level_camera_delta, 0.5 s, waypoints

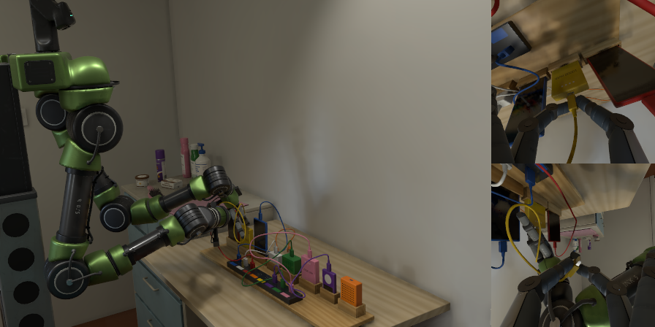R -128 539 1593, -11 32 94, -99 5 -13, 47, tips 0 -8 146, 12 102 130, -12 11 146. L -37 610 1744, 38 89 24, -12 -21 97, 51, tips 0 11 144, 12 -103 128, -12 -9 143. Base. Camera 748, -1 23 97, 100 5 0

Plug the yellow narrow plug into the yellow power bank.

R501501500500500500485t500505498i500501498m500492497 L500506500500504500491t500493500i500500500m500524486 B500500500
